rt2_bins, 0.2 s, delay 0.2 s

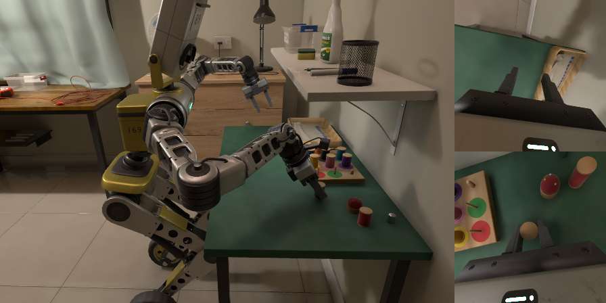R 503 -289 748, 57 -3 -82, -5 -100 0, 29. L 408 294 830, 42 -3 -91, 90 -6 42, 49. Base. Camera 246 -1012 1212, -1 91 -42, 100 0 -3

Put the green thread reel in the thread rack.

0 132 133 141 128 128 129 255 128 128 128 128 128 128 141 128 128 128
